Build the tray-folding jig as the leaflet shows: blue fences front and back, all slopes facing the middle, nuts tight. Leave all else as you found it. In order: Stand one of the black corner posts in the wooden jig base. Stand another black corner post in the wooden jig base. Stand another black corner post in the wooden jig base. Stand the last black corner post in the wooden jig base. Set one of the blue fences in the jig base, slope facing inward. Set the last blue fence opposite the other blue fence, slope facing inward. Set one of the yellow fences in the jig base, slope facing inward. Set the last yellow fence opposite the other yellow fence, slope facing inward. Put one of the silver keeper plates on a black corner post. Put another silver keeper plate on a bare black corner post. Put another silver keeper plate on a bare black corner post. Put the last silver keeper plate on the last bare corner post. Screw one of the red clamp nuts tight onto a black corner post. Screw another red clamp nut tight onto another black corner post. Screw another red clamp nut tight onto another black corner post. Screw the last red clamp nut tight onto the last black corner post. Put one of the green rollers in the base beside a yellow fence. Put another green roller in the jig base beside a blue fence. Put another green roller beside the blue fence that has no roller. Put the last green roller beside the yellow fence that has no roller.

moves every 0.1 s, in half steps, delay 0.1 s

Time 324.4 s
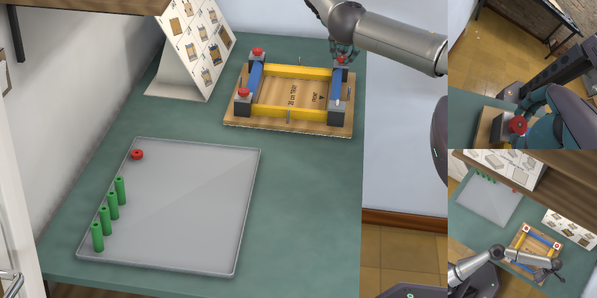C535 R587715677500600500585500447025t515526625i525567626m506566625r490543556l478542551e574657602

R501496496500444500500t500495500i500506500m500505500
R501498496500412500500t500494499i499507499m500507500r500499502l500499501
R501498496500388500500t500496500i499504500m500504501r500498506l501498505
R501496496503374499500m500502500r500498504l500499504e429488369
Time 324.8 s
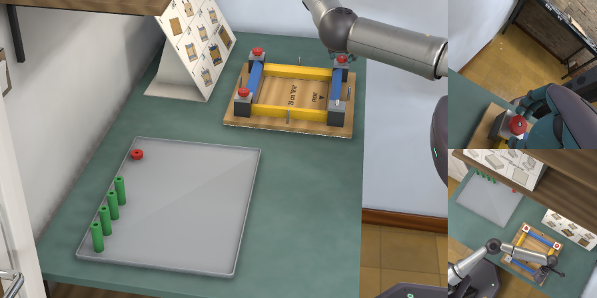C535 R586715677499600500598501480036t515521624i524573625m506572625r490542557l478541552e567657594

R504496495503368499500r500498507l501498504
R504496495503366499500l501498503
R506496496503366499500r500500505l501499503e480420417
R506498496503374497500r500500502
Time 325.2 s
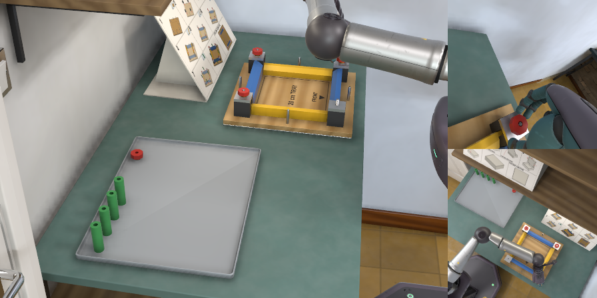C535 R586715677498600499585502553038t515520625i524574626m506573625r490540564l479538557e557652574

R506498496505384498500
R505498498505398498500l500500501
R505500498503410499500
R504498499503424499500e614346567
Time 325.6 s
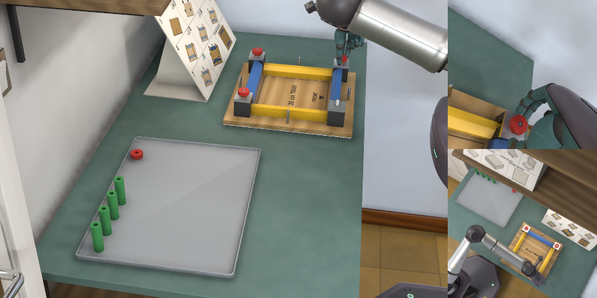C535 R587715676499600499534501594038t515520625i524574626m506573625r490540566l479539559e561631570

R503498499502434501500
R501496498502440501500
R501494498502442501500
R500492500503440499500e662428577
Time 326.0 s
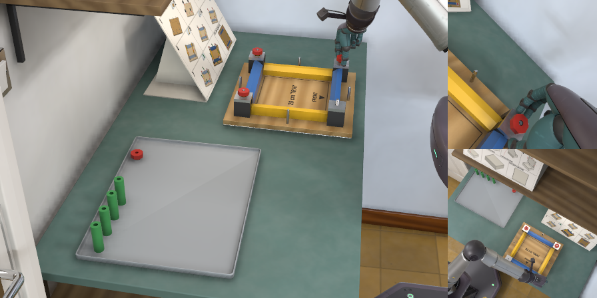C535 R587716676499600499495501600038t515520625i524574626m506573625r490540566l478538559e582606583

R500492500503440499500e648452568
R500494500502432501500e628474559
R500494500500424500500
R500496500502404501500
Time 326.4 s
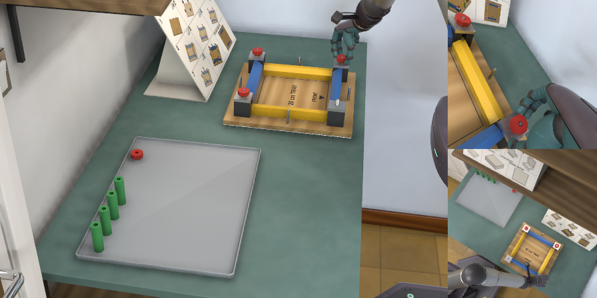C535 R587715676500600500460500592038t515520625i524574626m506573625r490540566l478538559e607597595

R500496500502388501500
R503500499499374502500
R504500499499368502500
R503502497498366499500
